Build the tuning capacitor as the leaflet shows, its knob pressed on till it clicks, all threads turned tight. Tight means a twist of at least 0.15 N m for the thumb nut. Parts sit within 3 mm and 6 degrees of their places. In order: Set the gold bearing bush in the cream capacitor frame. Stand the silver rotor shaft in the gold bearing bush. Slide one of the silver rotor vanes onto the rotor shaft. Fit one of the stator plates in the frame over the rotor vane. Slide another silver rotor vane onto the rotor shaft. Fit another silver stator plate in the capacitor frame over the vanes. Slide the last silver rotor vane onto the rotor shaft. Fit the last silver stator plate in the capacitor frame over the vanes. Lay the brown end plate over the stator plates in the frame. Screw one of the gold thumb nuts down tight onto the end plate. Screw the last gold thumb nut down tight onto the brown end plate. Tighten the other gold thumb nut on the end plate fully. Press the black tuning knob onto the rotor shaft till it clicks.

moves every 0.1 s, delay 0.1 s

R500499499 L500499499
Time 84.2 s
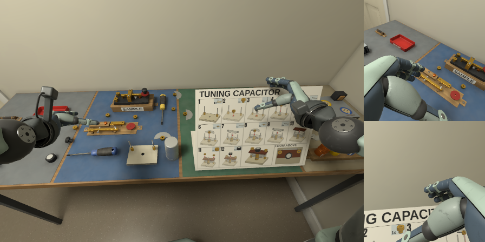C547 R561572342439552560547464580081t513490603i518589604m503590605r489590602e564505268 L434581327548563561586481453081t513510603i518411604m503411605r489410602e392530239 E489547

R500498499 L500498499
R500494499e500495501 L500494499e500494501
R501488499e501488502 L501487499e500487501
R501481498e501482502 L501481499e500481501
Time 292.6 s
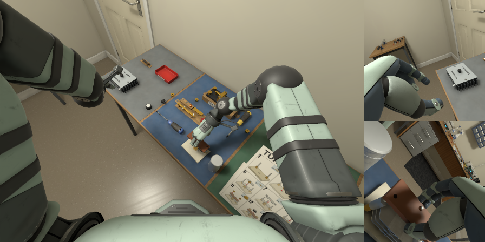C558 R521664325483599501426488433035t512513605i519561605m506561606r492536547e554563310 L437603354519583553581518443018t513482605i513439606m506463562r491466555e458510278 E500558

Rt502515497i499493499
R500499499
R500499499499501499500
R500499499499502497500
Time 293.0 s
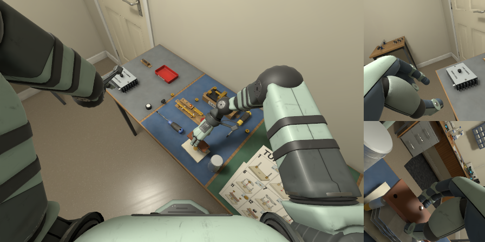C558 R521664325483599501427488433035t512514605i519562605m506562606r492536547e554563310 L437603354519583553581518443018t513482605i513439606m506463562r491466555e458510278 E500558

R500499499499503497500
R500499499498503497500
hold
R501499499500501499500
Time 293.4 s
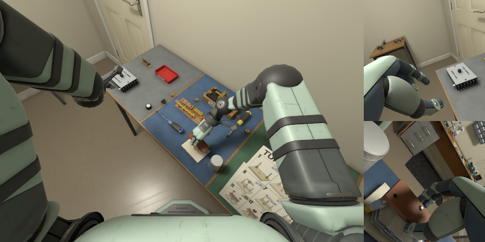C558 R521664325487599499424490436035t512514604i519562605m506562606r492536547e554563310 L438603354519583553581517443018t513482605i513439606m506463562r491466555e458510278 E500558

hold
hold
R500500499499500501500
R500500500
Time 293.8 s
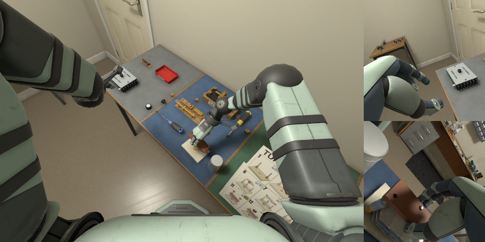C558 R521664325488599500423490436035t512514604i519562605m506562606r492536547e554563310 L437603354519583553581517443018t513482605i513439606m506463562r491466555e458510278 E500558

R500501499499499501500
hold
R500502499
R501501500
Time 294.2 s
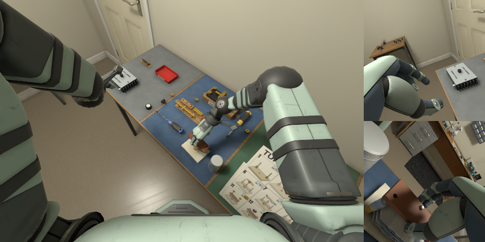C558 R521665325486599498424488436035t512514604i519562605m506562606r492536547e554564310 L437603354519583553581517443018t513482605i513439606m506463562r491466555e458510278 E500558

R501501499
R499501498
R500501498
R501501499
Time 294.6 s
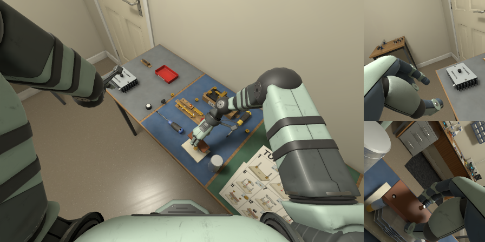C558 R521666325486599498424488436035t512514604i519562605m506562606r492536547e554565310 L437603354519583553581518443018t513482605i513439606m506463562r491466555e458510278 E500558

hold
R500501499
hold
Rt502514498m500492498
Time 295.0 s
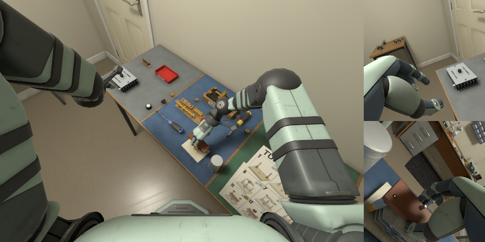C558 R521666325486599498424488436035t512514604i519562605m506562606r492536547e555566310 L438603354519583553581517443018t513482605i513439606m506463562r491466555e458510278 E500558

hold
hold
R500502499
R500504499499500499500
R500505499
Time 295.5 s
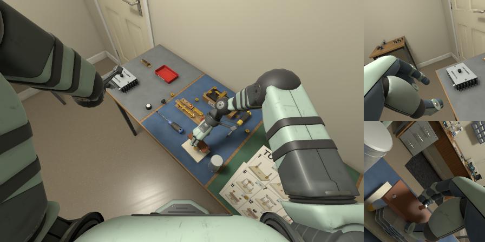C558 R521667325487599498424489436035t512514604i519562605m506562606r492536547e555567310 L438603354519583553581517443018t513482605i513439606m506463562r491466555e458510278 E500558

R500505499499500499500
hold
hold
hold
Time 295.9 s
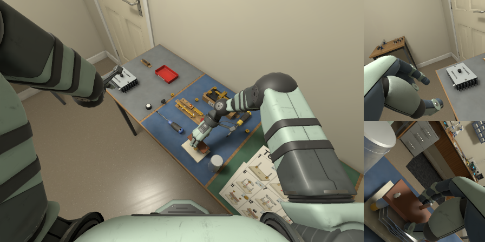C558 R521669325488599497424489436035t512514604i519562605m506562606r492536547e555568310 L438603354519583553581517443018t513482605i513439606m506463562r491466555e458510278 E500558

R500500499
Rt502511499i500494499m499494499
Rt501504500i500498500m500498500
Rt500499500i500501500m500501500
hold
Rt500499500i500501500m500501500
Ri500501500m500501500
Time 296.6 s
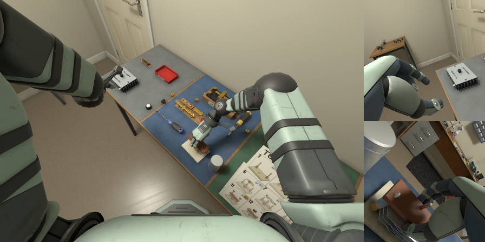C558 R521669325488599497424489436039t512512605i519563605m506564606r492536547e555568311 L438603355519583553581517443018t513482605i513439606m506463562r491466555e458510278 E500558

Rt500497500i500503500m500503500
Rt500495500i500507500m500508499r500499502
Rt500496500i500506500m500506499r500499504
Rt500499500r500499504
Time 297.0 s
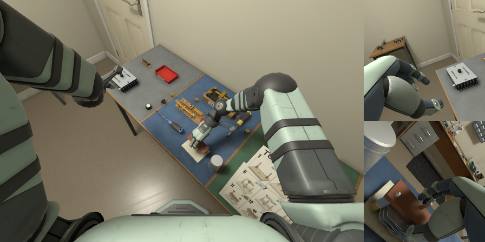C558 R521669325488599497424489436049t512508605i519569605m506570606r492536549e555568310 L437603354519583553581517443018t513482605i513439606m506463562r491466555e458510278 E500558

R500498499r500499505
R500491499r500499504
R500483499m499500500r500499504
R500476498
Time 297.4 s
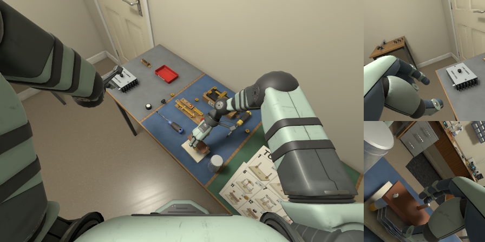C558 R521666325488599497424488436049t512508605i519570605m506571605r492534554e554565310 L437603354519583553581517443018t513482605i513439606m506463562r491466555e458510278 E500558

R500475498
R499482499
hold
R500499498
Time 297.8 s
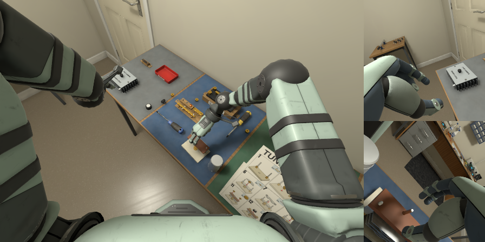C558 R521659326488599497424489436049t512508605i519570605m505571605r492534556e554559310 L438603355519583553581518443018t513482605i513439606m506463562r491466555e458510278 E500558

hold
hold
hold
B502503499
R500499499 B505509497
